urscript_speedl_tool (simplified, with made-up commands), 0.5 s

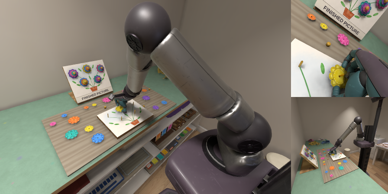R -107 514 613, 0 100 0, -60 0 80, 29, tips 16 17 107, 16 78 108, 6 43 69, -10 41 62, -21 39 56. Base. Camera 542, 5 56 83, 100 -9 0

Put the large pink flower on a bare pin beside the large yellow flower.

speedl(in_tool([0.008, 0.051, -0.085, 0.00, 0.00, 0.00]), a=5)
rq_move(153)
set_thumb([-0.004, -0.014, 0.014])
set_index([-0.002, 0.012, 0.016])
set_middle([0.000, 0.000, 0.008])
set_ring([0.000, -0.002, 0.006])
set_little([0.000, 0.000, 0.003])
set_base([0.000, 0.000, 0.000])
